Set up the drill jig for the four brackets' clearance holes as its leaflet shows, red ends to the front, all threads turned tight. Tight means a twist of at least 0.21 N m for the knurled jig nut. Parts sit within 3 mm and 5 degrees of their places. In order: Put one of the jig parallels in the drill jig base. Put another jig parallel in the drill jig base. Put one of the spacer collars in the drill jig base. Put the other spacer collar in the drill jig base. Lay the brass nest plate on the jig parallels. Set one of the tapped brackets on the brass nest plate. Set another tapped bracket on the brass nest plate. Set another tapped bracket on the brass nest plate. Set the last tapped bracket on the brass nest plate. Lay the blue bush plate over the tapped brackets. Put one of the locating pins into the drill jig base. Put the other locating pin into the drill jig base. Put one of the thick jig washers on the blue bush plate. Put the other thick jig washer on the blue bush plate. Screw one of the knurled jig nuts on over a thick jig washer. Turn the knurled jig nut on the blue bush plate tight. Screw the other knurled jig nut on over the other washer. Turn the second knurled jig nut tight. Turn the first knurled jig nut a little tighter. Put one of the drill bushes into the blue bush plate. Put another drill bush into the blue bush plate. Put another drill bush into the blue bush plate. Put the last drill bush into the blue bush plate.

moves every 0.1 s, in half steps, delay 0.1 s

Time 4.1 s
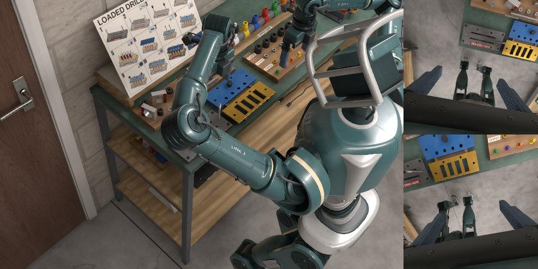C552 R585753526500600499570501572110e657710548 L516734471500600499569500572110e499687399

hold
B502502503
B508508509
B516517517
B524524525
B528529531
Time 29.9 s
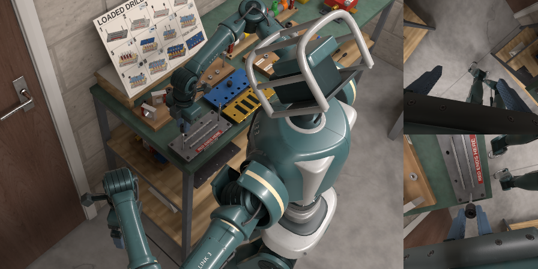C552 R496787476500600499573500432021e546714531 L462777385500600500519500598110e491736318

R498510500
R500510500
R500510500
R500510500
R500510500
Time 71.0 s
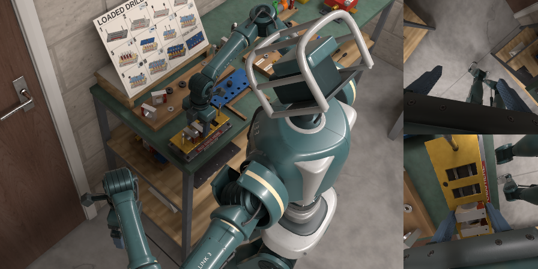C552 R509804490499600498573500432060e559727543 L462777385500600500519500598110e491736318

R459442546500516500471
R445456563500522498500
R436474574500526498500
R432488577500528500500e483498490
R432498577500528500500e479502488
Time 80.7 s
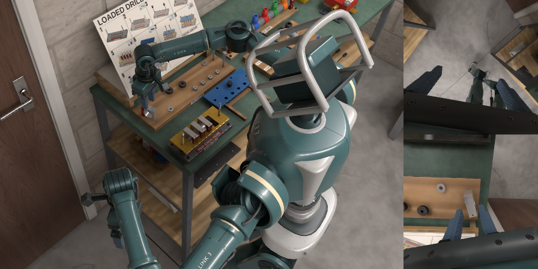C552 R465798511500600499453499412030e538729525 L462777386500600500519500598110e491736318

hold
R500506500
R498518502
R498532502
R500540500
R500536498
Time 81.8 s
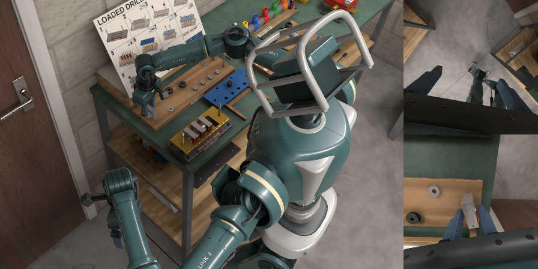C552 R465808511500600499453499412030e537734524 L462777385500600500519500598110e491736318

hold
R500500500500500500500
hold
hold
hold
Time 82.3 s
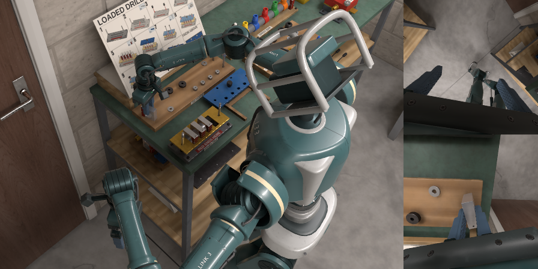C552 R465808511500600500453500412018e537735523 L462777385500600500519500598110e491736318

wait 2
R500478500
R502454500
R508430499500498500500
R516418498500494500500
R518432498500482500500
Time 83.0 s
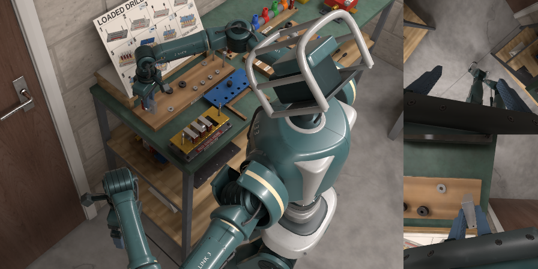C552 R466797511500600500454500411018e538730525 L462777386500600500519500598110e491736318

R517458496498468500500
R514472497498464498500
R516474498500462500500
R521476496500462500500
R522476496500464500500
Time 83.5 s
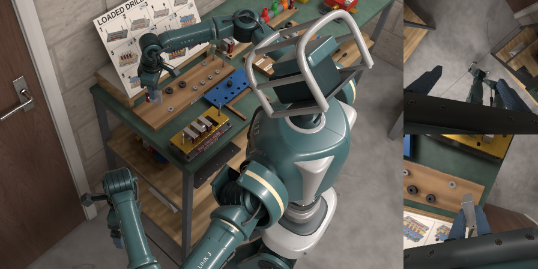C552 R471786511500600499483499402018e543723529 L462777385500600500519500598110e491736318

R524478496500464500500e522482516
R527482495500462500500e522484516
R529484495500462500500e522486516
R529488495498464500500
R531490495498464498500
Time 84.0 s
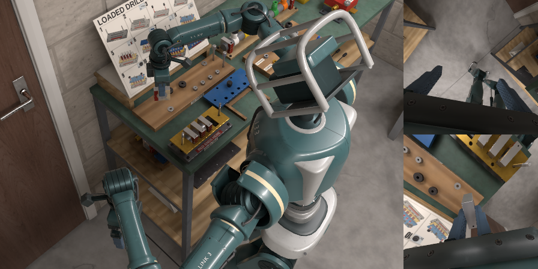C552 R478781510499600500518500402018e549719534 L462777385500600500519500598110e491736318

R531490495500464498500
R531492495500462500500
R531494495500462500500
R533498495500464500500
R531498495500464500500
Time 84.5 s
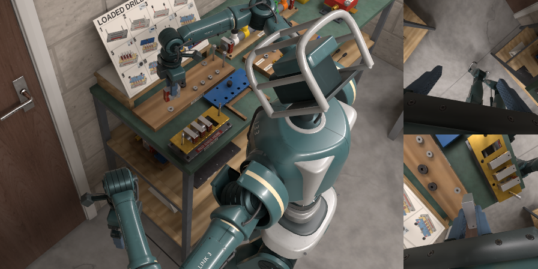C552 R487779508500600499551499414018e555718539 L462777386500600500519500598110e491736318

R531498495500462500500
R533500495500462500500
R533500495498464500500
R533500495498464500500
R533502493500462500500
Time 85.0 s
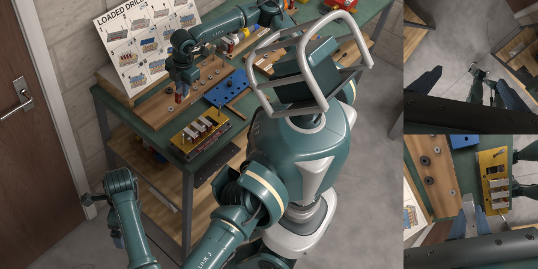C552 R496778507500600499578500437018e561718543 L462777386500600500519500598110e491736318

R531502493500462500500
R531502495500464500500
R533504495500464500500
R533504495500464498500e519498508
R531506495500464498500e519498508
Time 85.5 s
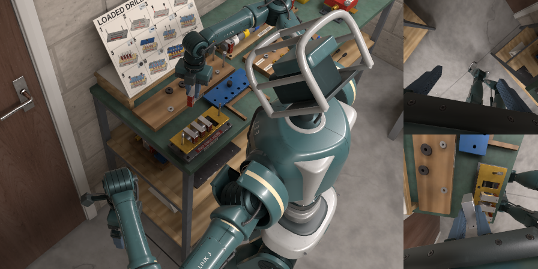C552 R505779506499600499595500469018e568719546 L462777386500600500519500598110e491736318

R529508495500462500500e519502508
R531510495500462500500
R531512495500464500500
R529514495500464500500
R524518496500464500500
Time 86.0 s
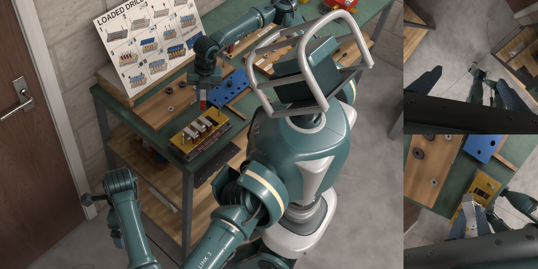C552 R513782505500600499600500504018e573720549 L462777386500600500519500598110e491735318

R524520496498462500500
R522522496498462500500
R521524496500464500500
R516528498500464500500
R512530497500462500500
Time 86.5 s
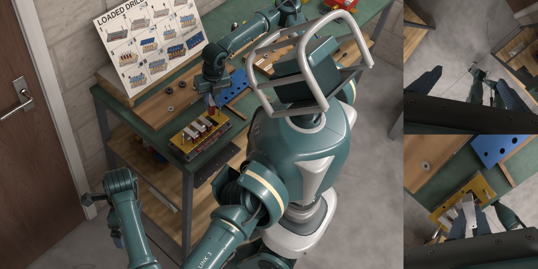C552 R519788504500600498592501538018e578724551 L462777385500600500519500598110e491735318

R510530497500464500500
R508530499500464500500e500510500
R504528498500466500500e498506500
R502524498500470500500
R502518500500478502500
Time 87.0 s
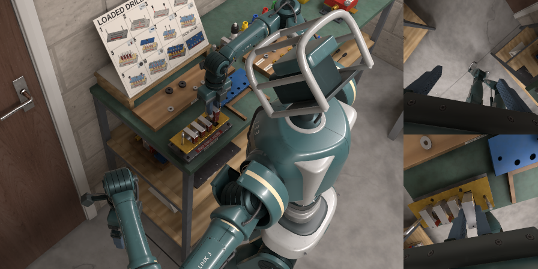C552 R521796503500600498574501567018e578727551 L462777385500600500519500598110e491736318

R500510500500488502500
R500504500500494500500
hold
hold
R500500500
R500504500
